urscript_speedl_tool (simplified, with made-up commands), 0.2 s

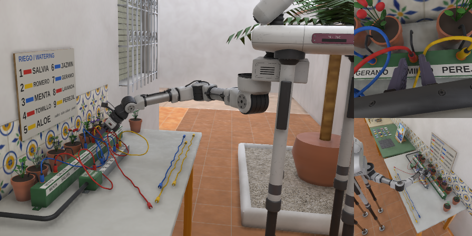R -376 488 1622, -70 71 1, 0 -1 100, 22. Base. Camera 592, 1 23 97, 100 -2 0

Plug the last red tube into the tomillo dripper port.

speedl(in_tool([0.012, -0.012, -0.127, -0.04, -0.23, 0.03]), a=5)
rq_move(203)
set_base([0.000, 0.000, 0.00])
